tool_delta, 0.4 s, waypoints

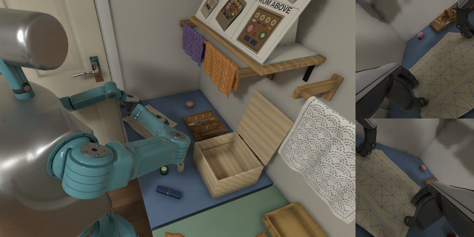R -87 788 781, 1 100 1, 71 -1 71, 36, tips 15 22 124, 21 72 125, 4 72 125. L -233 789 932, 1 100 0, -70 1 -71, 36, tips 15 -22 124, 21 -72 125, 4 -72 125. Base. Camera 807, 1 67 75, 100 -2 0

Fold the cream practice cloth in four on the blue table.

R501500503500500500501t500500500i500500500m500500500 L500500503500500500499t500500500i500501500m500500500 B500500500
